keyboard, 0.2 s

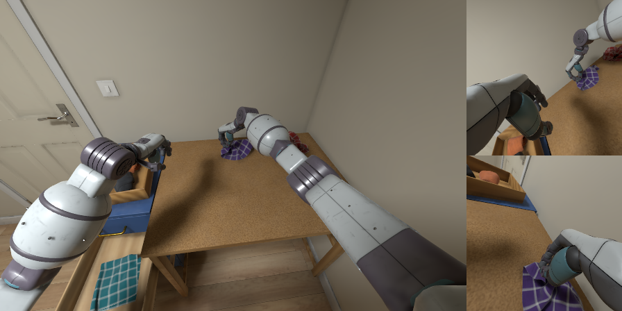R -38 622 801, -1 100 1, -76 -1 65, 0, tips 22 56 150, 30 68 153, 6 69 153. L -266 455 496, 2 94 34, -8 34 -94, 36, tips 21 -30 153, 30 -86 154, 6 -87 155. Base. Head -7 41. Camera 1506, 0 66 75, 100 0 0

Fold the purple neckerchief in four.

R> d1 r13 s1 i1 j1 L> x1
